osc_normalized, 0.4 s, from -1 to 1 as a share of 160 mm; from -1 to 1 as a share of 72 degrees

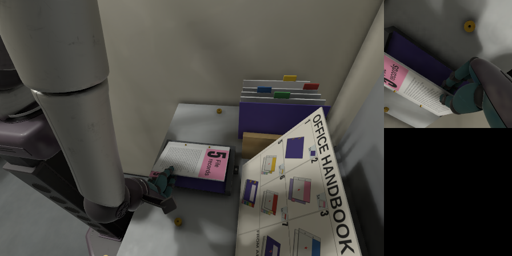R 341 7 81, 8 95 -29, 4 -30 -95, 0, tips 15 39 124, 23 53 126, 6 53 125, -10 43 56, -22 41 51. Base. Camera 535 -267 586, -25 64 -72, 97 22 -13

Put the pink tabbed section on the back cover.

[0.001, -0.014, -0.140, -0.089, 0.002, 0.001, 1.00, 0.000, 0.000, 0.000, 0.000, 0.000, 0.000, 0.000, 0.000, 0.000, 0.000, 0.000, 0.000, 0.000, 0.000, 0.000, 0.000, 0.000, 0.000]
